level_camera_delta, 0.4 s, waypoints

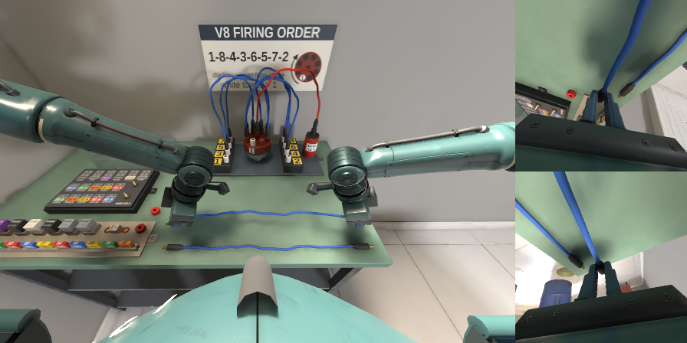R 267 404 247, 47 88 -2, 17 -7 98, 14. L -213 403 245, -47 88 -1, 18 8 -98, 14. Base. Head 0 43. Camera 460, 0 68 73, 100 0 0

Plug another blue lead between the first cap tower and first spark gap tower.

R478459534517530536486 L492458534517471463486 B500500500
